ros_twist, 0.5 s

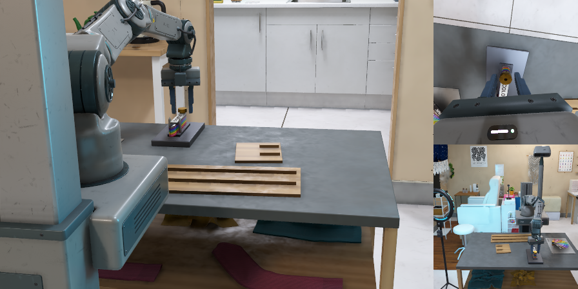R 774 -13 72, -1 -1 -100, 19 -98 1, 38. Base. Camera -912 -427 508, 94 17 -30, 18 -98 -2

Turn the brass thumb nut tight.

twist: {linear: {x: 0.000, y: -0.001, z: 0.002}, angular: {x: 0.01, y: 0.01, z: 1.96}}
gripper: {position: 0.038}
cmd_vel: {linear: {x: 0.000, y: 0.000}, angular: {z: 0.000}}
